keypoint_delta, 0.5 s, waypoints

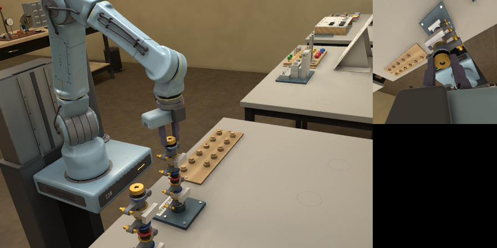R -69 420 809, 0 100 0, -80 0 -60, 27. Base. Camera 666, -4 43 90, 100 9 0

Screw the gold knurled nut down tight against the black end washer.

R502500496498500482502500518 B500500500
